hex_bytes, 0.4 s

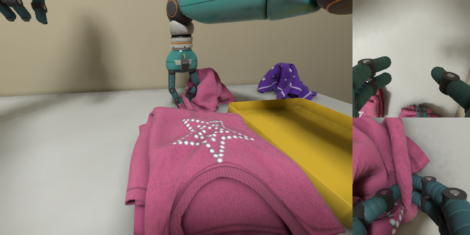R 20 175 444, 3 100 -1, -99 3 -12, 4, tips 0 -18 145, 12 4 148, -12 2 147. L -279 -41 340, 0 100 0, -16 0 99, 50, tips 0 34 145, 12 -33 146, -12 -33 146. Base. Head -9 29. Camera 193, 0 48 88, 100 0 0

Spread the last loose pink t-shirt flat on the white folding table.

800800800800800800FFF80098273980070C7538006E774D800800800800800800998800800800800800800800800800800800800800800
